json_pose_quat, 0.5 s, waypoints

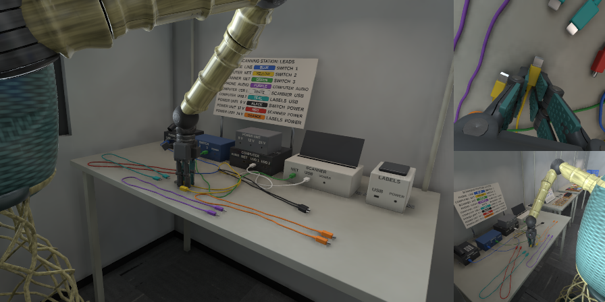R 575 -70 798, 0 0 -100, 94 34 0, 13. Base. Camera -67 -806 1188, 73 62 -27, 66 -75 4
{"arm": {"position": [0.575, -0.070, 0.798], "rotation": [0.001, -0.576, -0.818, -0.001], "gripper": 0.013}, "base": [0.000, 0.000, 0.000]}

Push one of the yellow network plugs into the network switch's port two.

{"arm": {"position": [0.585, -0.061, 0.860], "rotation": [0.000, -0.581, -0.814, -0.003], "gripper": 0.007}, "base": [0.000, 0.000, 0.001]}
